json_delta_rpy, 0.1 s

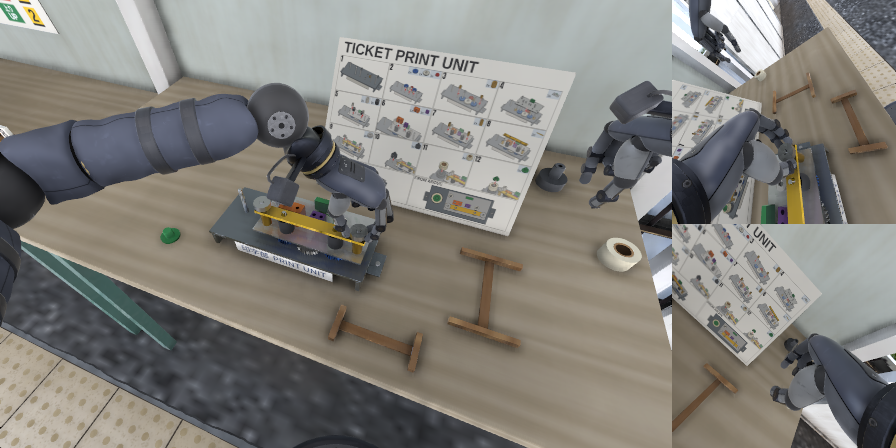R 470 -370 1052, 0 0 -100, 98 -18 0, 19, tips 15 23 125, 15 71 126, 6 43 74, -10 41 66, -21 39 60. L 463 -44 963, 0 0 -100, 6 100 0, 21, tips 15 -28 124, 24 -64 125, 5 -65 125, -10 -40 59, -21 -40 54. Base. Head 0 50. Camera 139 -11 1375, 64 1 -77, 0 -100 -1

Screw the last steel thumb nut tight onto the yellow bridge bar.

{"right": {"grip": 0.19}, "left": {"position": {"x": 1.0, "y": 1.0, "z": 0.0}, "rotation": {"roll": 0.0, "pitch": 0.0, "yaw": -4.5}, "grip": 0.07}}
